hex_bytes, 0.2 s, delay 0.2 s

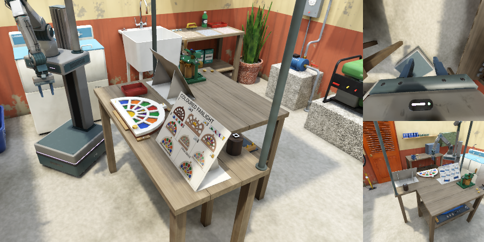R -814 771 1520, 0 100 -1, -81 -1 -58, 50. Base. Camera 870, 1 53 85, 100 -3 0

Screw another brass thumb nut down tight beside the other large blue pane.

8008008008008008008AD4F9828699
